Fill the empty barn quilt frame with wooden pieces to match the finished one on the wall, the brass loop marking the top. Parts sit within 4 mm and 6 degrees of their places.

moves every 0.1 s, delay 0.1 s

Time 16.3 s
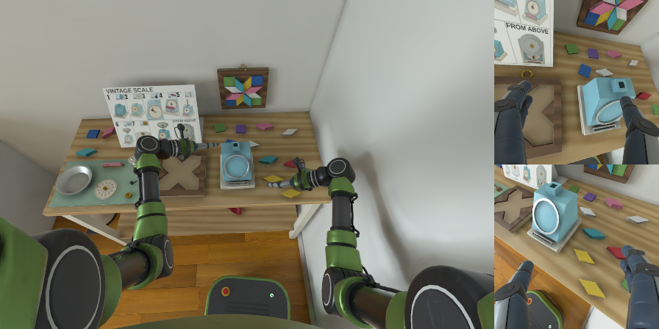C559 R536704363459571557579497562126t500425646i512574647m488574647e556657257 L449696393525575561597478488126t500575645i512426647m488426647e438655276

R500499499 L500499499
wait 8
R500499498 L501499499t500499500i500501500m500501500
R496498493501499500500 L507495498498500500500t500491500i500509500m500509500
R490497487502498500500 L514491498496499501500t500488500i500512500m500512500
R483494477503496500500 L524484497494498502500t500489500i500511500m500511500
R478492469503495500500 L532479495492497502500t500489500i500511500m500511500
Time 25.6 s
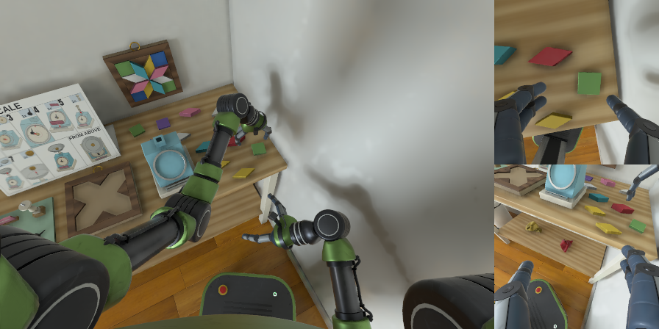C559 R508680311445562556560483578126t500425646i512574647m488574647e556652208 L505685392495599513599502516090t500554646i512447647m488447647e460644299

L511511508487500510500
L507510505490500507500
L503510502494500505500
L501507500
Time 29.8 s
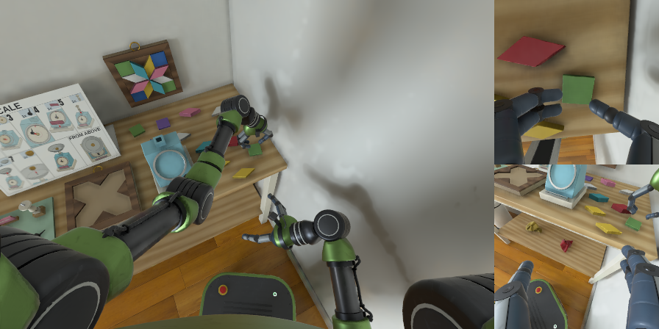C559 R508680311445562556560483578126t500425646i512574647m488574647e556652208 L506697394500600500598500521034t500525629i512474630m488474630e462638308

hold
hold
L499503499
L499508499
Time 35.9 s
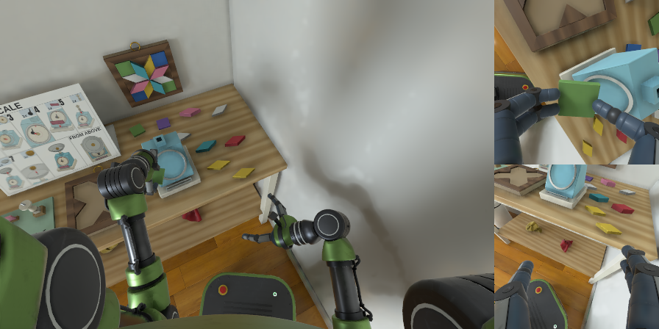C559 R508680311445562556560483578126t500425646i512574647m488574647e556652208 L420671343489597521504479598041t500529629i512471631m488471631e448657238

L444528479489477499500
L446537482493476499500
L448544482495478496500
L450545482497480493500
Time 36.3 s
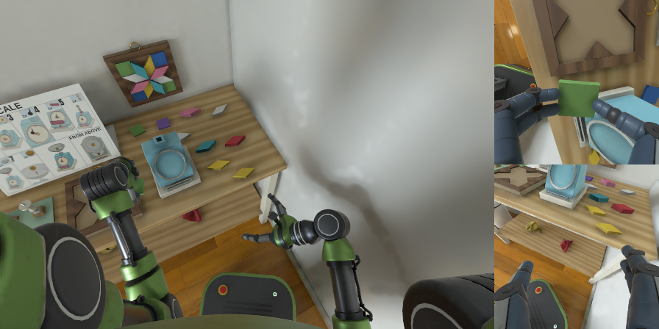C559 R509680311445562556560483578126t500425646i512574647m488574647e556652208 L403679336487599507480490597041t500529629i512471631m488471631e448658243

L455541483498484491500
L462535484498487490500
L473528488498491492500
L483521492
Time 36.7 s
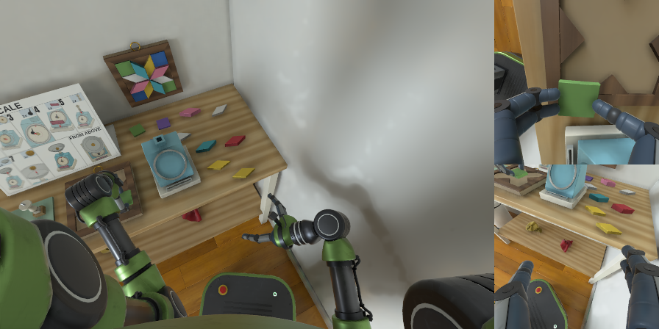C559 R509680311445562556560483578126t500425646i512574647m488574647e556652208 L388693331498600503461497592041t500529629i512471631m488471631e448658247

L492514495
hold
hold
hold
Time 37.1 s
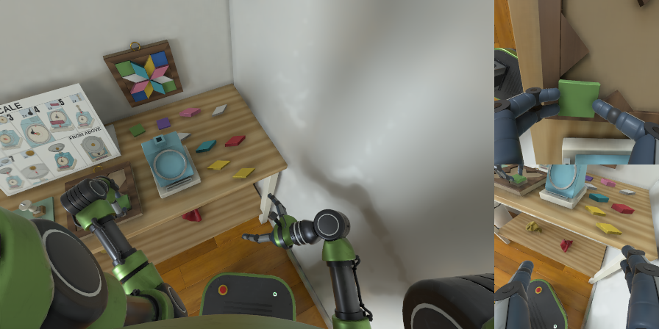C559 R509680311445562556560483578126t500425646i512574647m488574647e556652208 L386696330499600502459498591041t500529629i512471631m488471631e448658248

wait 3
L500499500
hold
L501499501
L501499500
hold
hold
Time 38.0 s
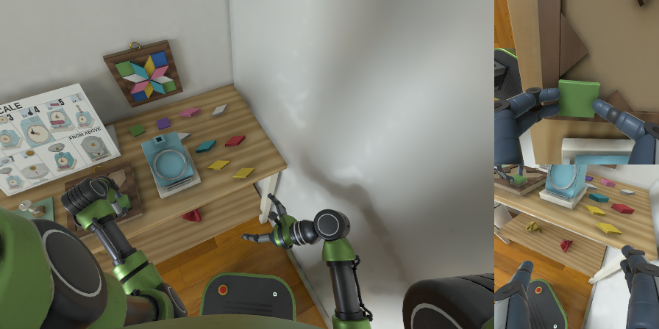C559 R509680311445562556560483578126t500425646i512574647m488574647e556652208 L386696330499600502459498591041t500529629i512471631m488471631e448658248

L500501499
L501504499499499500500
L501506498
L501507499
L500507499500500500500
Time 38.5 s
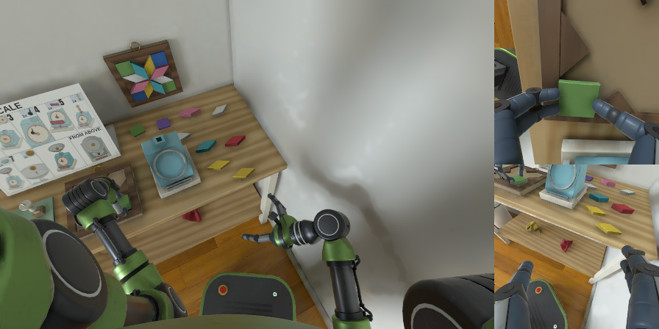C559 R509680311445562556560483578126t500425646i512574647m488574647e556652208 L387697330499600501459499591041t500529629i512471631m488471631e448658248

L500508499
L500507499
L500505499
hold
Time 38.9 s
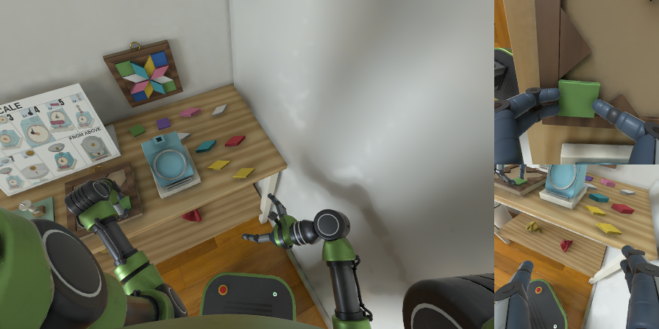C559 R509680311445562556560483578126t500425646i512574647m488574647e556652208 L387700330499600501459499591041t500529629i512471631m488471631e448658247

hold
L501500499
L501499499t500492497i500506498m500506498
Lt500497499i500502499m500502499
Lt500501500i500499500m500499500
L500499500t500502500i500498500m500498500
Lt500503500i500497500m500497500
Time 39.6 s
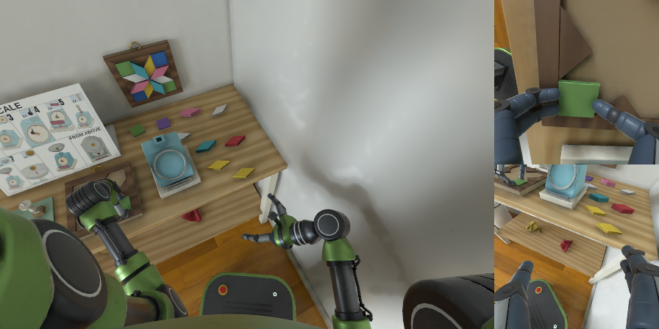C559 R509680311445562556560483578126t500425646i512574647m488574647e556652208 L387700330499600501459499591042t500529629i512470631m488470631e448658247

hold
hold
Lt500501501
Lt500501501
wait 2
L501491501
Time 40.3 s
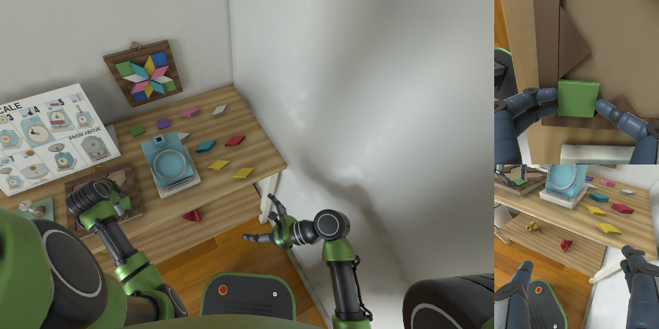C559 R509680311445562556560483578126t500425646i512574647m488574647e556652208 L387700330499600501459499591048t500533630i512468631m488468631e448658247

L501483504502501501500t500496500i500504500m500504500
L500476512505502503500t500495500i500505500m500505500
L501474522509504506500t500495500i500505500m500505500
L503472537513505509500t500495500i500505500m500505500
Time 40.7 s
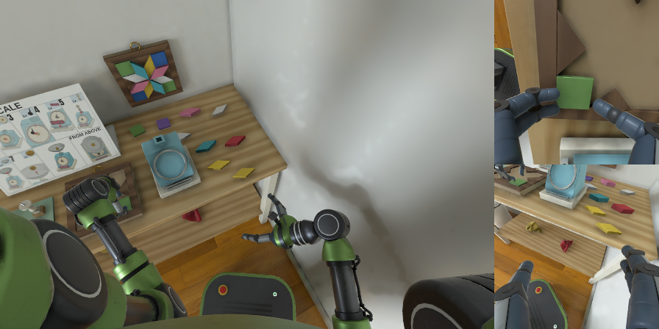C559 R509680311445562556560483578126t500425646i512574647m488574647e556652208 L387695332498600504460496591041t500529630i512471631m488471631e448658248

L506471550515506510500t500498499i500501500m500501500
L505469557517508511500t500495498i500504499m500504499
L504469559519510511500t500498500i500501500m500501500
L503471562518511510500t500495498i500504499m500504499
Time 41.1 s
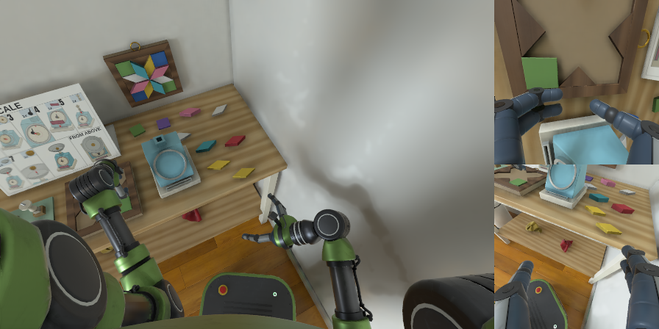C559 R508680311445562556560483578126t500425646i512574647m488574647e556652208 L388686347488597520468477592033t500525628i512475630m488475630e446658250

L504476564516511509500t500501501i500500501m500500501
L506483569512511506500t500502501
L506489570508511504500
L502489564505515500500
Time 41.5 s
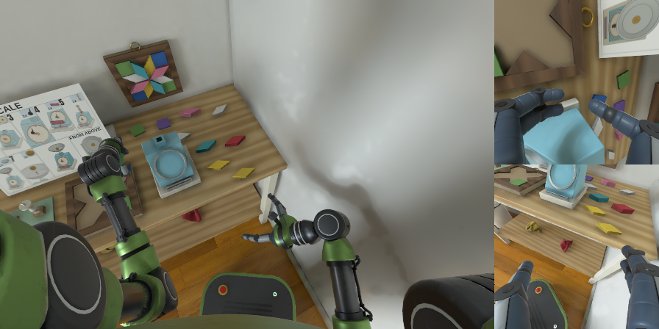C559 R509680311445562556560483578126t500425646i512574647m488574647e556652208 L389679368483592537482461590032t500525629i512476631m488476631e441658257

L497486555502519497500
L497479548497521495500
L501474544492521494500
L514474548486517494500
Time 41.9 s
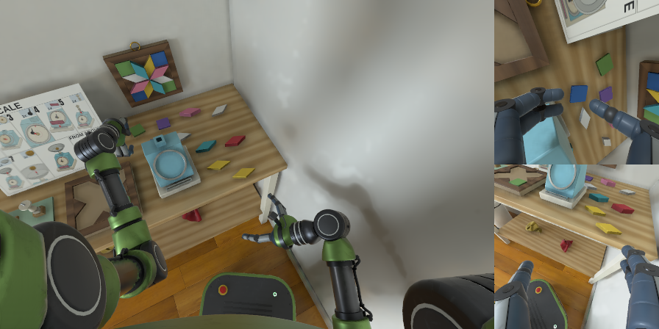C559 R509680311445562556560483578126t500425646i512574647m488574647e556652208 L389675386492592539498460592033t500525630i512475631m488475631e433656272

L527479553482512495500
L539490555482506497500
L548502553483502499500
L552518545487499501500
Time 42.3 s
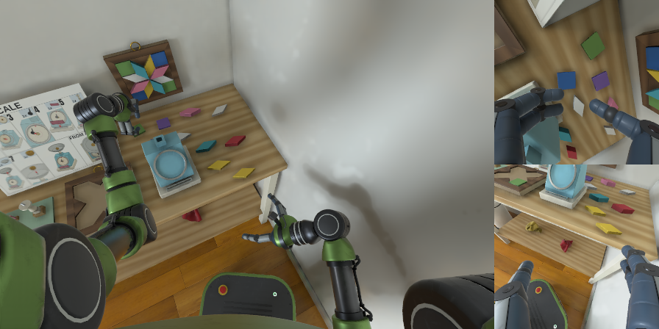C559 R509680311445562556560483578126t500425646i512574647m488574647e557652208 L397670402501597523508477597033t500525630i512475631m488475631e426647293

L553530536491497502500
L551542523493497502500
L547548511495499501500
L540547501493501501500
